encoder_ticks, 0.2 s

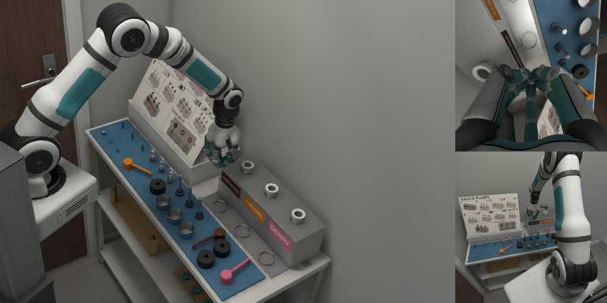R joints 23 37 99 0 44 -108, 571 -218 184, 0 0 -100, 9 100 0, 10, tips 0 -14 146, 13 -4 146, 8 10 146, -7 10 146, -12 -4 146. Torso joints 735. Base. Camera -564 -906 1330, 66 39 -64, 57 -82 9
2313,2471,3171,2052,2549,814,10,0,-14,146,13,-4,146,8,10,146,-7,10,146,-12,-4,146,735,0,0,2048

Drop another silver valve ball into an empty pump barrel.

2364,2503,3104,2048,2583,767,0,0,-5,141,0,-1,139,2,0,139,-1,1,139,-1,-1,139,735,0,0,2048
